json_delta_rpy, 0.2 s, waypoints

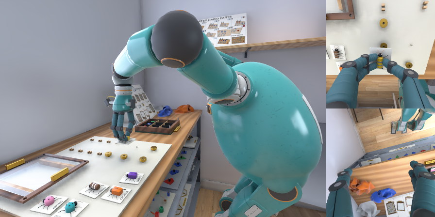R 291 -358 245, 0 0 -100, 0 100 0, 126, tips 0 -75 146, 12 74 147, -12 74 147. L 366 418 106, 2 3 -100, 12 -99 -3, 9, tips 0 12 145, 12 -14 146, -12 -14 146. Base. Camera -43 822 299, 51 -84 -17, -86 -52 -3

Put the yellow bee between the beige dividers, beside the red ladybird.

{"right": {"position": {"x": 0.3, "y": 0.0, "z": 0.2}}, "left": {"position": {"x": 16.7, "y": -51.9, "z": 1.0}, "rotation": {"roll": 0.3, "pitch": 1.5, "yaw": -0.7}, "grip": 0.00, "thumb": {"thumb_x": 0.0, "thumb_y": -7.8, "thumb_z": -3.4}, "index": {"index_x": 0.0, "index_y": 5.7, "index_z": -1.8}, "middle": {"middle_x": 0.0, "middle_y": 5.3, "middle_z": -2.0}}, "base": {"forward": 0.3, "left": -0.3, "turn_left": 0.0}}
